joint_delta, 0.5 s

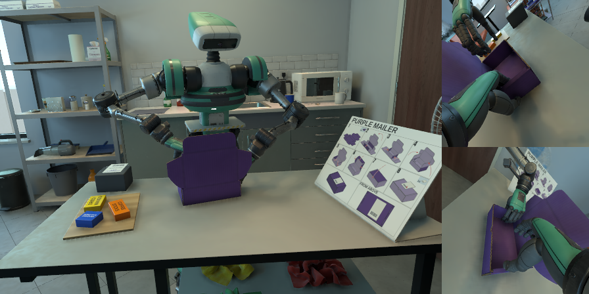R joints 18 74 -32 119 98 -43 -44, 400 -200 105, 8 14 -99, 41 90 16, 74, tips 15 2 124, 21 92 125, 4 92 125, -13 92 122, -28 93 108. L joints 51 27 -67 86 83 -58 -53, 429 -31 19, -1 -7 -100, 9 99 -7, 5, tips 16 -43 121, 19 -63 125, 4 -62 125, -12 -62 121, -27 -60 109. Torso joints 284. Base. Camera 1439 -339 456, -94 24 -25, 26 97 -5

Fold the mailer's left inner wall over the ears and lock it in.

R433544519529541625506501t500500500i500500500m500500500r500500500l500500500 L500500500501499501500495t502477488i501521492m501509495r500501500l501501500 B500500500
